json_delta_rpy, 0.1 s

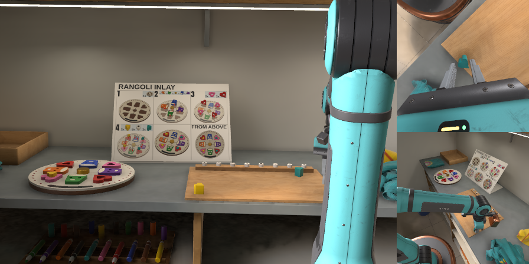R 452 65 44, 0 0 -100, 7 100 0, 33. Camera -779 -64 404, 90 39 -19, 40 -92 2

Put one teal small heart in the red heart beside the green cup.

{"arm": {"position": {"x": 0.1, "y": 0.0, "z": -0.5}, "grip": 0.26}}
